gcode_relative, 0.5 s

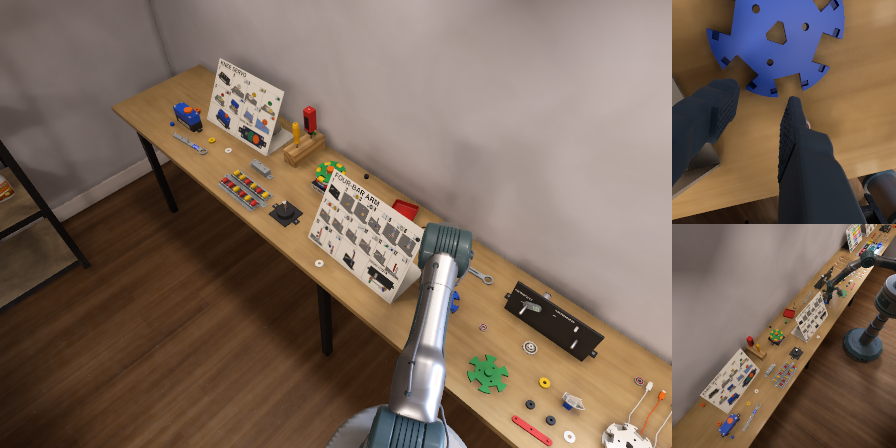R 580 -277 873, -9 -1 -100, -99 -12 9, 40. Base. Camera -169 138 2235, 64 -9 -77, -15 -99 -1

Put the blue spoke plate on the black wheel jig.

G91 G1 X0.9 Y-0.1 Z-11.7
